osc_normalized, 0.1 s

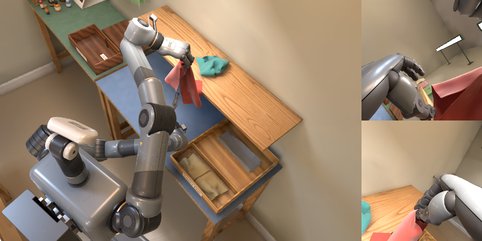R 624 27 1417, 40 -24 -89, 20 -92 34, 0, tips 14 38 124, 24 49 124, 6 51 125, -13 47 121. L 577 84 1222, 89 39 25, 44 -88 -20, 70, tips 17 -3 123, 27 -89 125, 6 -90 125, -16 -90 121. Base. Camera -99 -447 2259, 47 32 -82, 61 -79 5

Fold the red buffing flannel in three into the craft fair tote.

[0.000, 0.000, 0.000, 0.000, 0.000, 0.000, 1.00, 0.000, 0.000, 0.000, 0.000, 0.000, 0.000, 0.000, 0.000, 0.000, 0.000, 0.000, 0.000, 0.005, 0.002, 0.027, 0.000, 0.000, 0.000, -0.45, 0.000, 0.000, 0.000, 0.000, 0.000, 0.000, 0.000, 0.000, 0.000, 0.000, 0.000, 0.000, 0.000, 0.000, 0.000]
